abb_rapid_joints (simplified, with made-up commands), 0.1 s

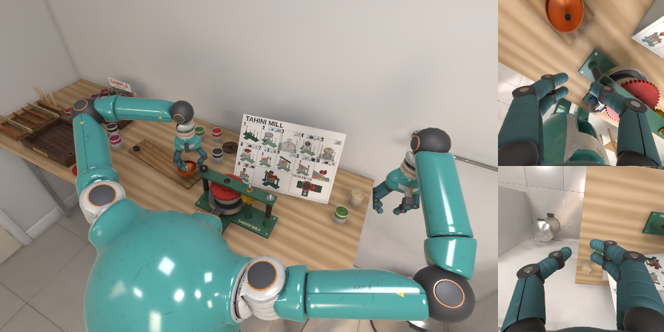R joints 103 98 -65 93 109 -111 -76, 400 -450 312, 0 0 -100, -15 99 0, 27, tips 0 -23 146, 12 21 146, -12 22 147. L joints 103 78 -70 124 -71 91 13, 370 205 197, 1 0 -100, 54 -84 1, 32, tips 0 23 144, 12 -27 147, -12 -27 146. Torso joints 469. Base. Camera -187 -289 926, 64 30 -71, 45 -89 3
T_ROB_R: MoveAbsJ [102.8,98.5,-64.5,92.6,108.8,-111.5,-76.3], v10, fine, tool0;
T_ROB_R: g_MoveTo 27.1;
T_ROB_R: Set_thumb [0.0,-22.8,145.6];
T_ROB_R: Set_index [11.5,21.1,146.2];
T_ROB_R: Set_middle [-11.5,21.8,146.7];
T_ROB_L: MoveAbsJ [103.0,77.7,-69.7,124.2,-71.4,91.3,13.0], v10, fine, tool0;
T_ROB_L: g_MoveTo 32.5;
T_ROB_L: Set_thumb [0.0,22.6,144.1];
T_ROB_L: Set_index [11.5,-27.0,146.8];
T_ROB_L: Set_middle [-11.5,-26.9,146.4];
Set_torso [469.2];
Set_base [0.0,0.0,0.0];

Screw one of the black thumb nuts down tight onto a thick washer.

T_ROB_R: MoveAbsJ [102.8,98.4,-64.6,92.5,108.7,-111.4,-76.4], v10, fine, tool0;
T_ROB_R: g_MoveTo 27.2;
T_ROB_R: Set_thumb [0.0,-23.2,145.5];
T_ROB_R: Set_index [11.5,21.3,146.2];
T_ROB_R: Set_middle [-11.5,21.7,146.7];
T_ROB_L: MoveAbsJ [103.1,75.8,-70.0,121.7,-71.9,91.5,13.1], v100, fine, tool0;
T_ROB_L: g_MoveTo 35.8;
T_ROB_L: Set_thumb [0.0,25.4,145.1];
T_ROB_L: Set_index [11.5,-26.9,146.7];
T_ROB_L: Set_middle [-11.5,-27.0,146.4];
